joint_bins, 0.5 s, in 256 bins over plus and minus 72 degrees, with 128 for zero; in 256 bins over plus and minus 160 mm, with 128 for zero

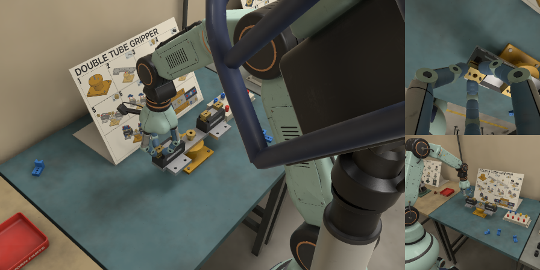R joints 8 20 105 2 47 83, 454 -69 133, -1 0 -100, -5 -100 0, 18, tips 0 -15 146, 16 9 146, -15 9 147. Torso joints 273. Base. Camera -33 484 889, 39 -61 -69, -79 -60 8

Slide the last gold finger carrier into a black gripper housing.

131 128 127 129 128 125 6 128 128 128 128 128 128 128 128 128 128 128 128 128
